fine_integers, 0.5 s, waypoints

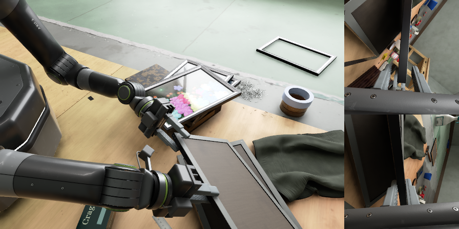R 732 164 172, 63 56 -55, 34 44 83, 15. L 605 271 166, 93 -27 -24, 34 44 83, 40. Camera 771 -75 647, -34 62 -70, 88 48 0
73179,16368,17159,8828,22702,11777,1490,60458,27088,16561,11240,14634,5285,3996

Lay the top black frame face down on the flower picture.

73190,16385,17233,8839,22681,11810,1318,60439,27094,16589,11255,14615,5311,0
